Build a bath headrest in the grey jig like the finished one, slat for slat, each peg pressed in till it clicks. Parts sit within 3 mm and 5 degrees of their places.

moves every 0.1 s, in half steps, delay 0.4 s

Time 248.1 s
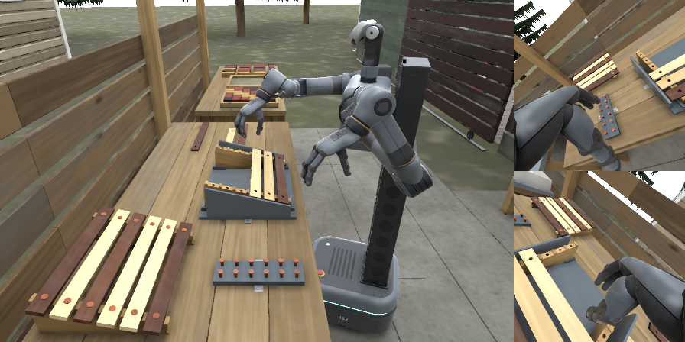C528 R491625557500600492410497457043t517517624i526576625m506577624r485576621e540605656 L552611448500600501597500523096t517513622i529394623m506393625r482393621e623632481

B503500560
B503500555
B502500549
B502500544
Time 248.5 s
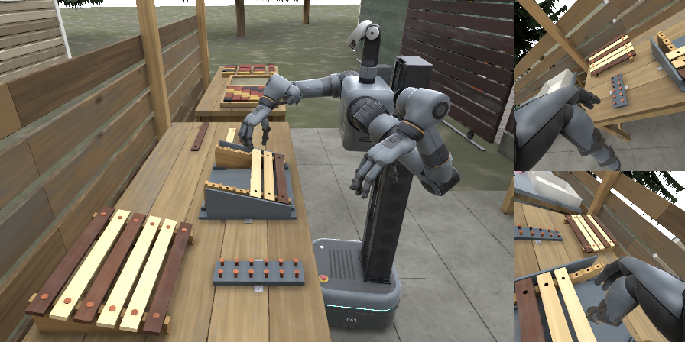C528 R499625532502600492420497440043t517517624i526576625m506577624r485576621e526605638 L580611438500600500590500543096t517513622i529394623m506393625r482393621e644632485

B502500539
R498500502 L498498500 B502500533
R498500502 B501500527
L498500500 B501500521
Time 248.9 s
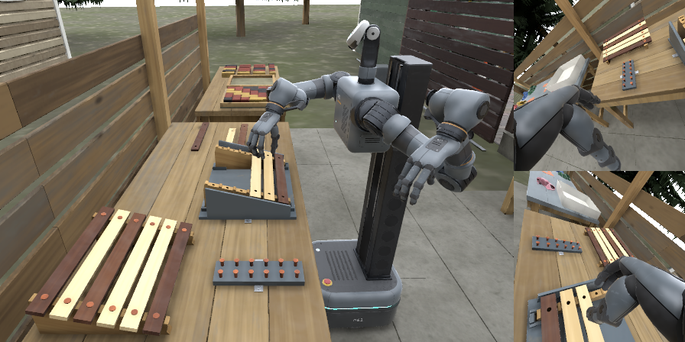C528 R507625514503600492431497428043t517517624i526576625m506577624r485576621e518605624 L602611434500600500583500556096t517513622i529394623m506393625r482393621e658632490

B501500515
R498500502 L498500502500502500500 B500500509
hold
hold
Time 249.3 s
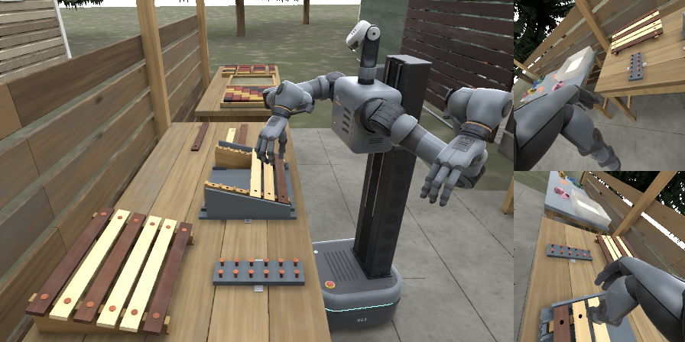C528 R513625505504600493437497422043t517517624i526576625m506577624r485576621e515605615 L615611434500600500577500563096t517513622i529394623m506393625r482393621e665632494

hold
R498500500 B500500500
R481500507500502500500
R442498520502508500500
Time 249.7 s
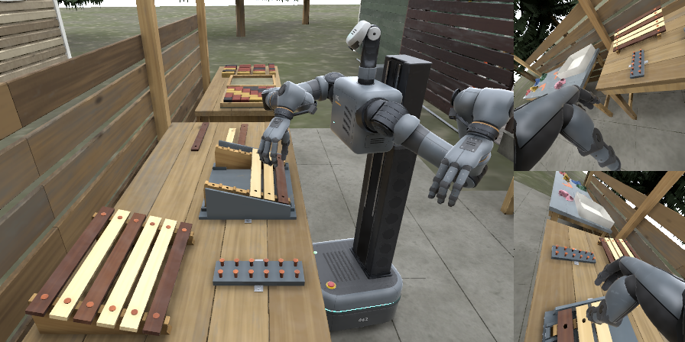C528 R514625504504600493438497421043t517517624i526576625m506577624r485576621e514606614 L617611434500600500577500564096t517513622i529394623m506393625r482393621e667632495

R391498542502516498500
R340500573501522496500
R295500613503528496500
R267502661503534496500
R257506713501538496500
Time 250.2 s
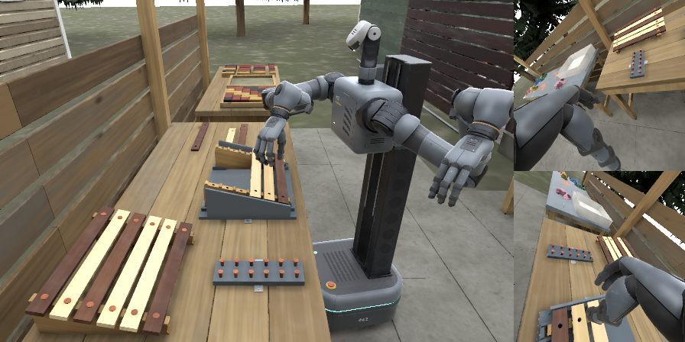C528 R506624507504600493435497424043t517517624i526576625m506577624r485576621e513606618 L617611434500600500577500564096t517513622i529394623m506393625r482393621e667632495

R270510760501540496500
R293510803501542496500
R330506835500542498500
R374504853500542500500e531484613
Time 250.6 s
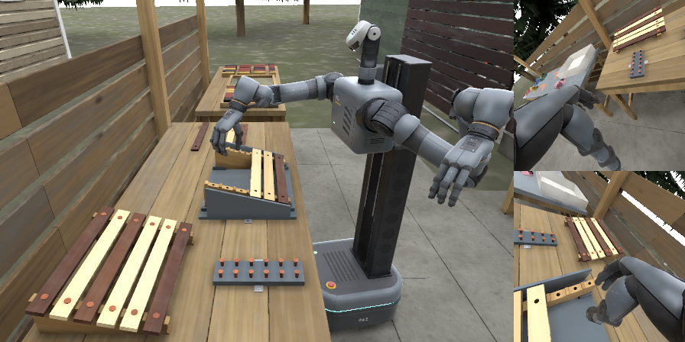C528 R460625536506600494420502441043t517517624i526576625m506577624r485576621e511606637 L617611434500600500577500564096t517513622i529394623m506393625r482393621e667632495

R422500849501540504500e538482608
R465492819501536506500e540484590
R498488777503530506500e536482572
R517486726503524506500e538482560
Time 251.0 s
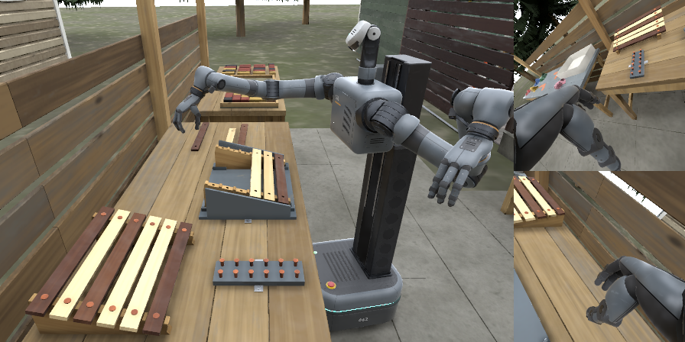C528 R419627604508599492405505468043t517517624i526576625m506577624r485576621e515604661 L617611434500600500577500564096t517513622i529394623m506393625r482393621e667632495

R524488672503520506500
R518492611502514504500
R511498551
R501498510
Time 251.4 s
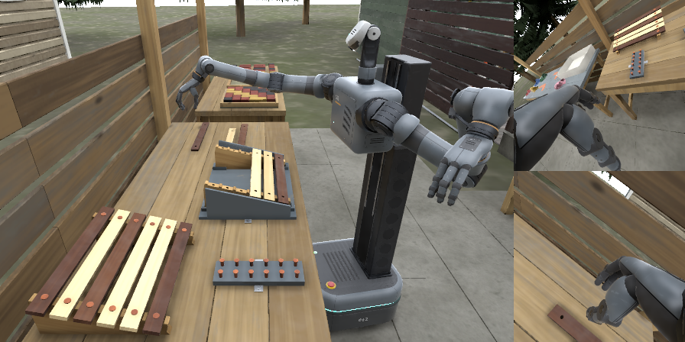C528 R413626671503599490400502493043t517517624i526576625m506577624r485576621e524600677 L617611434500600500577500564096t517513622i529394623m506393625r482393621e667632495

hold
hold
hold
hold
